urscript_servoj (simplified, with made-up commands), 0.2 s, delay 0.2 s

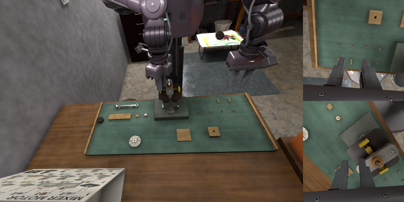R joints 121 21 -116 109 -68 23 116, 434 -59 219, 0 0 -100, -86 51 0, 18. L joints 130 46 -128 113 -72 22 -27, 451 227 230, 0 0 -100, 3 -100 0, 30. Torso joints 749. Base. Camera 879 -22 623, -66 -13 -74, -6 99 -13
right: servoj([2.1101, 0.3650, -2.0172, 1.8969, -1.1875, 0.3940, 2.0250])
right: rq_move(213)
left: servoj([2.2730, 0.7955, -2.2416, 1.9742, -1.2556, 0.3759, -0.4639])
left: rq_move(186)
set_torso([0.749])
set_base([0.000, 0.000, 0.0000])

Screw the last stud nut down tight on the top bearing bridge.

right: servoj([2.1201, 0.4634, -2.1879, 1.9732, -1.0683, 0.3122, 1.3987])
right: rq_move(205)
left: servoj([2.2738, 0.7962, -2.2416, 1.9749, -1.2562, 0.3761, -0.4641])
set_base([0.000, 0.000, -0.0001])
